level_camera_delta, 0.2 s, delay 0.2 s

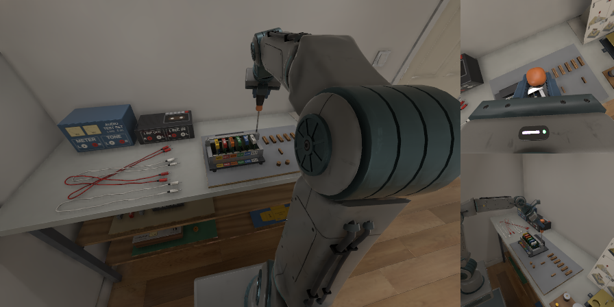R 114 232 618, 10 75 65, 99 -1 -14, 33. Base. Camera 504, 0 65 76, 100 0 0

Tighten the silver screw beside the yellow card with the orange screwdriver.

R477471496500461500469
